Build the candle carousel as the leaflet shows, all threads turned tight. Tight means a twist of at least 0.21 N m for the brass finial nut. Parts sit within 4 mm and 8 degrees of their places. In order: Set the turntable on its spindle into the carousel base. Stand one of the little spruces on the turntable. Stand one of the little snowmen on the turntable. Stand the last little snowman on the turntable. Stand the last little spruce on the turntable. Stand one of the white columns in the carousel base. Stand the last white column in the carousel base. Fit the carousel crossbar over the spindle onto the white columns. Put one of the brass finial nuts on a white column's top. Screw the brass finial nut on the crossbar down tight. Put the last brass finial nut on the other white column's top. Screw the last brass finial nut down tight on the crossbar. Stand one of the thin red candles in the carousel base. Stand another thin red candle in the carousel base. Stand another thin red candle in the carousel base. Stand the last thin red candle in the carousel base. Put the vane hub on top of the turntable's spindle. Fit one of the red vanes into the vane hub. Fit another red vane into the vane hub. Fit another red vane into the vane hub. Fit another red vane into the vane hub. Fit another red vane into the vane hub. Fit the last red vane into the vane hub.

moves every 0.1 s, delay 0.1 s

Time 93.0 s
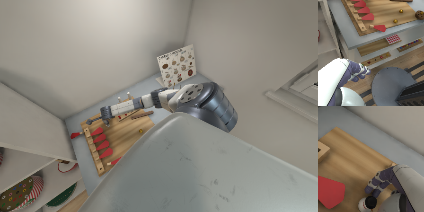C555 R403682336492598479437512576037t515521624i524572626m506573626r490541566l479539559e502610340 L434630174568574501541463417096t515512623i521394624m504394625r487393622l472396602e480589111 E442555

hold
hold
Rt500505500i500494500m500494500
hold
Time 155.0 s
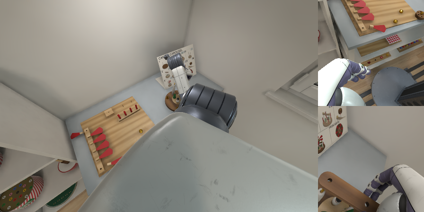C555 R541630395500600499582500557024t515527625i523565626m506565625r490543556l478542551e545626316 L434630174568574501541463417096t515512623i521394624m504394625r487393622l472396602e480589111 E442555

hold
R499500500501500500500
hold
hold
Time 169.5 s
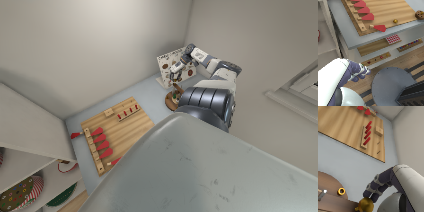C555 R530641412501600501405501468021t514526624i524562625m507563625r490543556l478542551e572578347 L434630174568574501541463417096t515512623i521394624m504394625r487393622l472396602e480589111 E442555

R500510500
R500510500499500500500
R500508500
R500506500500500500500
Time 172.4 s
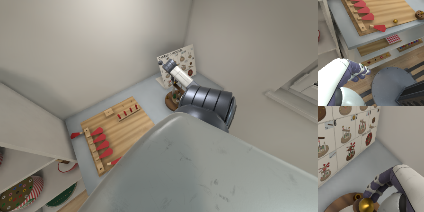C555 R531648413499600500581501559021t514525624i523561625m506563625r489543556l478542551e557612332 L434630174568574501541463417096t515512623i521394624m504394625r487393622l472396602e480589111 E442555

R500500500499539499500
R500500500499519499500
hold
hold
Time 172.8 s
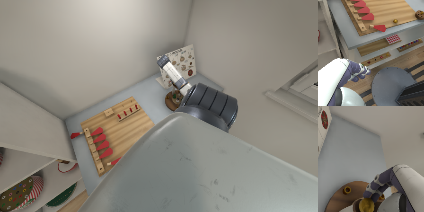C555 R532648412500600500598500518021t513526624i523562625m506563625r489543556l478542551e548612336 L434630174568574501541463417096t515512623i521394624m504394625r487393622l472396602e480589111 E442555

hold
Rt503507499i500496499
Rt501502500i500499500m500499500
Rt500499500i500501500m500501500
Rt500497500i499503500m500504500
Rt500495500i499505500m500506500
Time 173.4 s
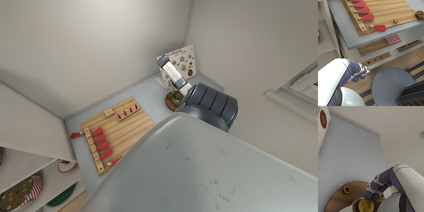C555 R531648412499600500598501518024t514524624i524563626m506564625r489543556l478542551e548612337 L434630174568574501541463417096t515512623i521394624m504394625r487393622l472396602e480589111 E442555

Ri500504500
Rt500499500i500506500m500504500r500499502l500499502
R500500500t501502500i501504500r500499504l500499503
R500500500500495500500r501497505l501498506
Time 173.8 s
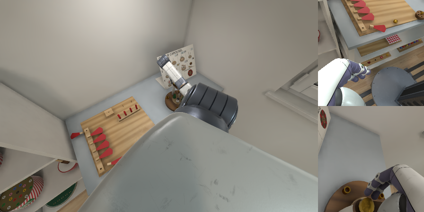C555 R531648412499600500598501518033t514521624i523569626m506570625r490542557l478542552e548612337 L434630174568574501541463417096t515512623i521394624m504394625r487393622l472396602e480589111 E442555

R498499499500476500500m500501500r500499506l501499503
R498498498500456500500r500500504l501498504
R499498498500446500500r500501504l501499503e554490477
R500499498500443500500r500500502
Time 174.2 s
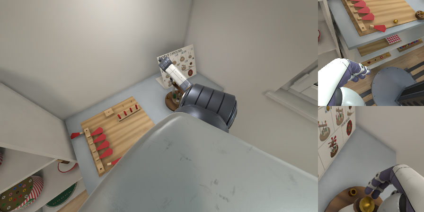C555 R531647412500600499582500557033t514523624i524570626m506571625r490541563l479539557e556612332 L434630174568573501541463417096t515512623i521394624m504394625r487393622l472396602e480589111 E442555

R500500499500444500500r500500502l500500502
R500500500500444500500r500499501e546476478
R500500500500443501500
R500499500500445501500
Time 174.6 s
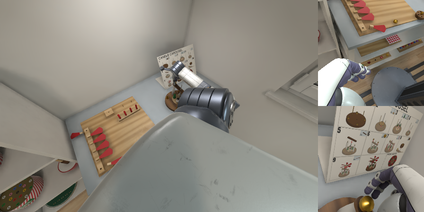C555 R531647412501600499517501599033t514523624i524570626m506571625r490540566l478539559e577604324 L434630174568574501541463417096t515512623i521394624m504394625r487393622l472396602e480589111 E442555

R501499500500449501500
R501500501500454501500
R501500501500456501500
R501500502500458501500
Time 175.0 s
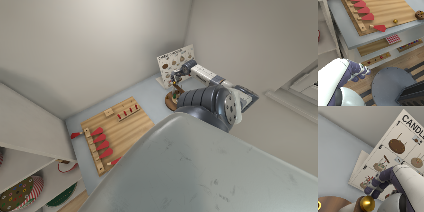C555 R531647412502600499449501586033t514523624i524570626m506571625r490540566l478539560e588591323 L434630174568574501541463417096t515512623i521394624m504394625r487393622l472396602e480589112 E442555

R501499502500458501500
R500499501500456501500
R500500500500453501500
R499501500500450501500
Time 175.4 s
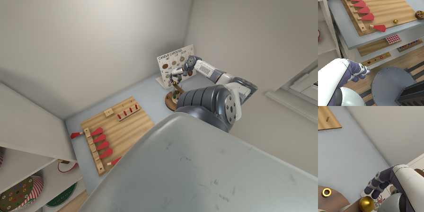C555 R531647412501600500409501541033t514523624i524570626m506571625r490540566l478539560e586586330 L434630174568574501541463417096t515512623i521394624m504394625r487393622l472396602e480589111 E442555

R499501501500448501500
R499499501500450500500t501505500i500494500m500490500
R500499501500457500500
R501501500500464500500t500505500i500494500m500495500
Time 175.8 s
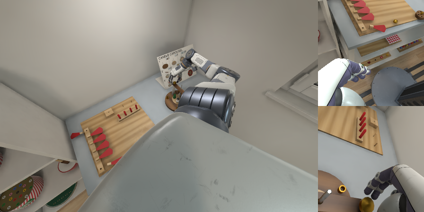C555 R531647412500600501404500471027t515525624i524568626m506566625r490540566l478539560e573583344 L434630174568574501541463417096t515512623i521394624m504394625r487393622l472396602e480589111 E442555

R501502500500469500500t500501500i500498500
R500501500500480499500t500505499i499497499m500498499r500500499l501500499
R500501500500494499500t500508498i499496498m500495498r500500497l501500497
R500501499500513500500
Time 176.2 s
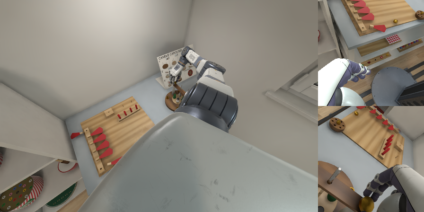C555 R531648412500600501420500440022t516527624i524565626m506564625r490540565l479539559e560582353 L434630174568573501541463417096t515512623i521394624m504394625r487393622l472396602e480589111 E442555

R500501499500527500500t500506499i500496499r500500497e527508481
R500500499500534500500t500507499r500500497l500500498
R500500500500541500500t502508498m500495499l500500498
R500501500500549500500t502509498r500500497l501501498
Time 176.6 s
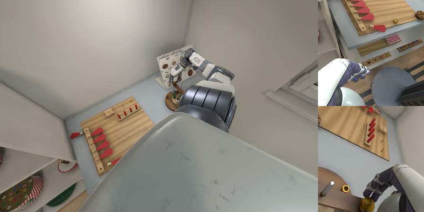C555 R531648412501600500402501480021t513527624i524563625m506564625r490540561l479539555e572585344 L434630174568574501541463417096t515512623i521394624m504394625r487393622l472396602e480589111 E442555

R501500500501553500500t503510498r500500497l501501498
R501499499501553501500t503509498l500501498
R501500499501551501500i499496499r500501498l500500498e524509465
R500500499501549501500e510522467
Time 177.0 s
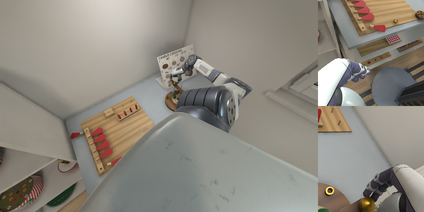C555 R531648412501600500410501544021t514528624i524564625m506564626r490540558l479540553e583589332 L434630174568574501541463417096t515512623i521394624m504394625r487393622l472396602e480589111 E442555

R500500499501548500500m500494497r500501499l500501498e498532471
R500500499500548500500
R499500499500548500500r499501499e486530485
R499500499500550500500
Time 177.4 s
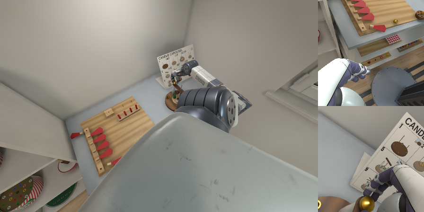C555 R531648412501600499465501594021t515528624i524565625m506564625r490541557l478541551e583601319 L434630174568574501541463417096t515512623i521394624m504394625r487393622l472396602e480589111 E442555

R499500499501554500500
R499500499501557499500m500493498r500501499l500501500
R499500500500558499500
R499500500500557500500
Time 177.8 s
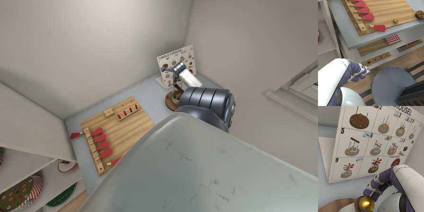C555 R531648412500600500531500595021t516528624i524565625m506564625r490542556l478542551e572611319 L434629174568574501541463417096t515512623i521394624m504394625r487393622l472396602e480589111 E442555

R498500500500557500500e448513525
R498500500500557499500
R498500500500557499500
R498499500500541499500
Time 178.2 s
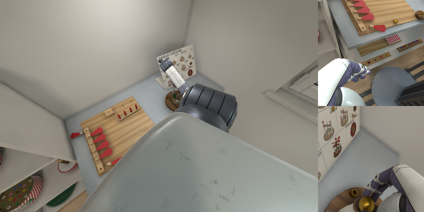C555 R531648412500600500590500544021t515528624i524564625m506563625r490542556l478542551e551617329 L434629174568574501541463417096t515512623i521394624m504394625r487393622l472396602e480589111 E442555

R498499500499519499500
R499500500499505500500
hold
Rt501507499m500495498r500501500
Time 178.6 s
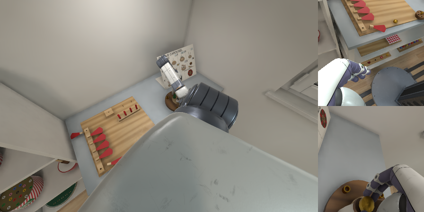C555 R531648412500600499598500518021t515528624i524564625m506564625r490542556l478542551e541617334 L434629174568574501541463417096t515512623i521394624m504394625r487393622l472396602e480589111 E442555

R498499500t501505499i499497499m500496498l501499501
Rr500500501
Rt500502499i500498499m500498499
Rt500499500i500499500m500499500r500499500l500501499
Rt500497500i500502500m500502500r500500499
Rt500495500i500504500m500504500
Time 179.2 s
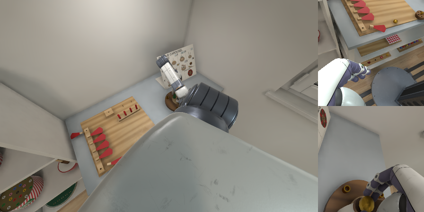C555 R531648412500600499598500518023t515527624i524565625m506565626r490542557l478541552e540617334 L434629174568574501541463417096t515512623i521394624m504394625r487393622l472396602e480589111 E442555

R499500500i500504500m500504500
Rt500498500i500503500
hold
Rm500502500r500498503l500498503
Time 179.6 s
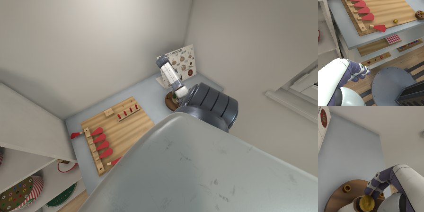C555 R530648412500600499598500518032t515523624i524570626m506569626r490542556l478542551e540617334 L434629174568574501541463417096t515512623i521394624m504394625r487393622l472396602e480589111 E442555

R501499500500484500500r500498506l500499503
R501498500500462500500r500498506l500499504e539501482
R501498499500448500500r500500503l500499502
R501498499500444500500r500500502l501497504
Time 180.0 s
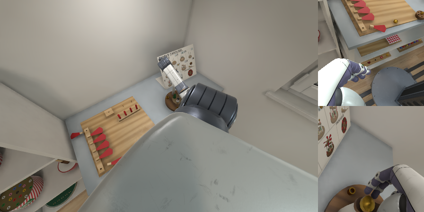C555 R531648412500600499587500550033t515523624i524570626m506571626r490540562l478541554e548617331 L434630174568573501541463417096t515512623i521394624m504394625r487393622l472396602e480589111 E442555

R501499499500443501500r500500502l501498503e555487475
R500500500500444501500l501499503
R500500500500443501500r500500502
R501500500501444501500r500500502l500500502e543470489
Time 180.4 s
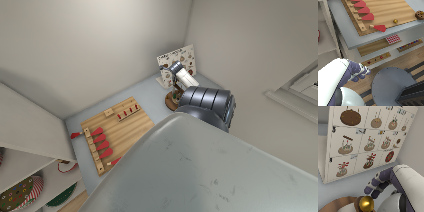C555 R531648412501600499524501597033t515523624i524570626m506571626r490540564l479539558e569612321 L434630174568574501541463417096t515512623i521394624m504394625r487393622l472396602e480589111 E442555

R501499500501446501500
R501499501500449501500
R501499501500451501500
R501499502500452501500e505479516
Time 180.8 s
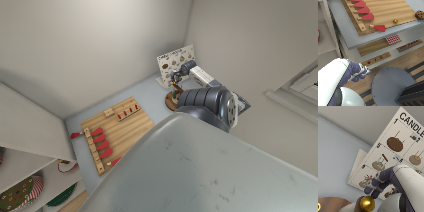C555 R531647412502600499451501587033t515523624i524570626m506571626r490540566l478538559e584599320 L434630174568574501541463417096t515512623i521394624m504394625r487393622l472396602e480589112 E442555

R501499502500453501500
R500499502500451501500
R500500501500449501500
R499500500500447501500
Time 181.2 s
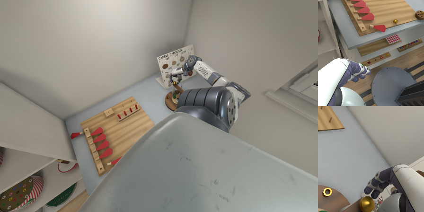C555 R531648412501600500407501537033t515523624i524570626m506571626r490540566l478538559e583592329 L434630174568574501541463417096t515512623i521394624m504394625r487393622l472396602e480589111 E442555

R499500500500445501500t500503500i499496500m500495499
R500500501500450500500t500510500i499494500m500494499
R500500501500458500500m500494500
R500501500500463500500t499499500i500494500m500495500
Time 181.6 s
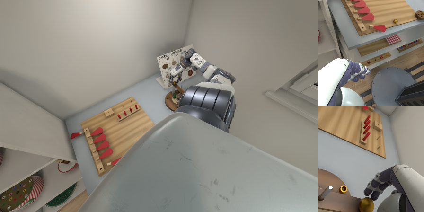C555 R531648412500600500406500466024t516527625i523566626m506566625r490540566l478538559e570586345 L434630174568574501541463417096t515512623i521394624m504394625r487393622l472396602e480589111 E442555

R500501500500474500500m500495501
Rt499505498i500498499m500499499
R500502500500507499500t500511498i499496498m500498498r500500498l501501498
R501502500500524499500t501512498m500498498r500500497
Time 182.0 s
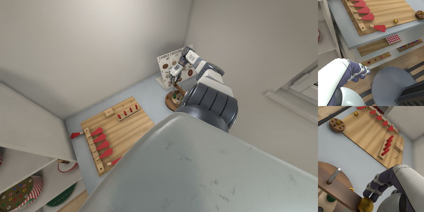C555 R531648412499600500420500441023t515526624i524564626m506564625r490540566l478538559e560584353 L434630174568573501541463417096t515512623i521394624m504394625r487393622l472396602e480589111 E442555

R501501499500534500500l501501497
R500501499500540500500t502509498i499495499r500500497l501500497
R500501499500548500500m500496499r500500497
R500501499500552500500t503509498l500500498
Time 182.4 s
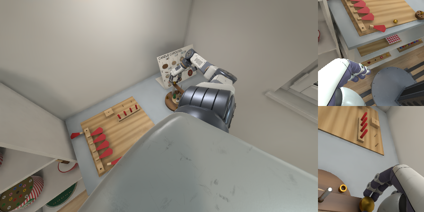C555 R531648412501600500401501486021t514527624i524564625m506564625r490540562l479539556e571586344 L434630174568574501541463417096t515512623i521394624m504394625r487393622l472396602e480589111 E442555

R501500499501553500500r500500497l500500498
R500500499501552500500
R500500499501549501500t504509498r500501497l500501498e514516467
R500500499501549501500e500530470
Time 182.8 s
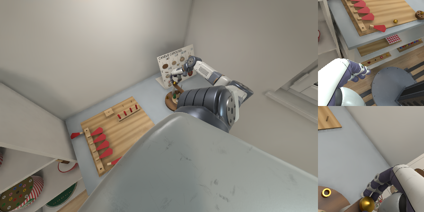C555 R531648412501600500417501555021t513528624i524564626m506565625r491540559l479539554e584590329 L434630174568574501541463417096t515512623i521394624m504394625r487393622l472396602e480589111 E442555

R499501499501549500500e492534475
R499501499500548500500r499501499l500501499
R499501499500550500500
R499501499500553500500
